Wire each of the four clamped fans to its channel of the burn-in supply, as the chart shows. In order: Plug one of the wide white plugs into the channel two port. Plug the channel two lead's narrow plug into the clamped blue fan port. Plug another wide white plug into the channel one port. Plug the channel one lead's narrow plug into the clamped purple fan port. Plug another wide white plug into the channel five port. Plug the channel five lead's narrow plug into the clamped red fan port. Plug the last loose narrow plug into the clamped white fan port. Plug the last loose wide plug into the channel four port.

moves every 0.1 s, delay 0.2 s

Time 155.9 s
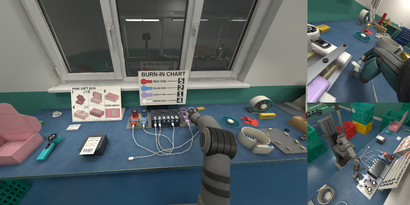C532 R593648398501592540600496506002t516528590i516548591m506538552e555574305

R500500501
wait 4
R500499500500498500500
R500500501500495500500
R500500502
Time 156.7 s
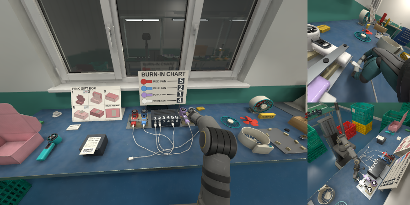C532 R593648399501592540600496507002t516528590i516548591m506538552e555574305

R500500503
R499499505
R500499506
R500500506500501500500
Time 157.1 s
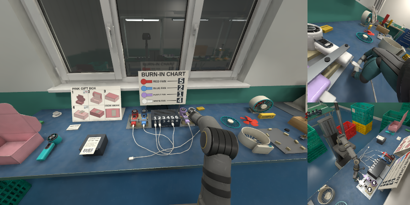C532 R593648399499592540599496510002t516528590i516548591m506538552e555574305

R500500505500502500500
R499500506500503500500t502513493i502488493
R499500506500503501500t503515492i503487492
R499499506t503517490i503485490
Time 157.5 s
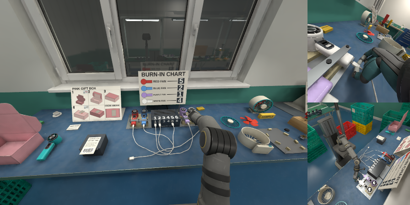C532 R593648401500592540600496509002t514528590i516548591m506538552e555576306

Rt504519489i503483488
Rt505521487i505481486
Rt506522486i505480485
hold
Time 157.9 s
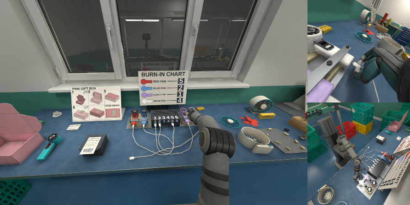C532 R593648401500592540600497507002t513528590i515548591m506538552e555576307

Ri505481485
hold
hold
R499500502500499500500
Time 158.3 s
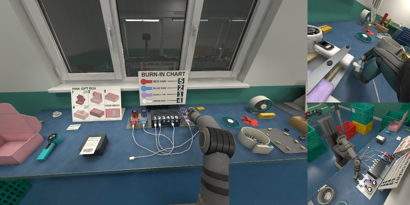C532 R593648401500592540600497507001t514529590i515548591m506538552e555576307

R499500501500497500500
R499500500
R500499499500497500500
R500499497
